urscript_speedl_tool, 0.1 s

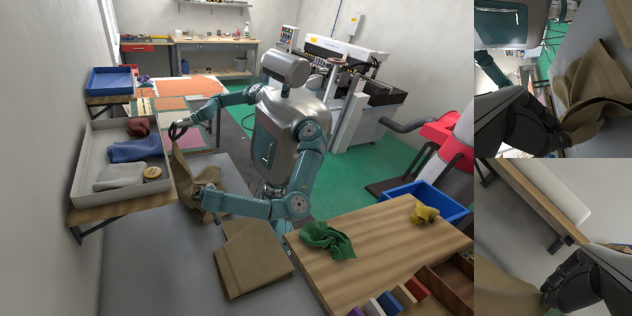R -285 640 1003, -48 85 -23, -75 -53 -40, 0, tips 14 38 125, 21 49 125, 5 52 126. L -115 700 660, -68 67 30, -43 -2 -90, 0, tips 15 -36 125, 22 -50 125, 5 -47 126. Base. Camera 860, 4 59 80, 100 -7 0

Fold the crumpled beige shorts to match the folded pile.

speedl(in_tool([0.000, -0.022, 0.114, -0.03, -0.02, 0.08]), a=5) # right
rq_move(255) # right
set_thumb([0.000, 0.000, 0.000]) # right
set_index([0.000, 0.000, 0.000]) # right
set_middle([0.000, 0.000, 0.000]) # right
speedl(in_tool([0.031, 0.029, 0.071, -0.08, 0.03, -0.18]), a=5) # left
rq_move(255) # left
set_thumb([0.000, 0.000, 0.000]) # left
set_index([0.000, 0.000, 0.000]) # left
set_middle([0.000, 0.000, 0.000]) # left
set_base([0.000, 0.000, 0.00])
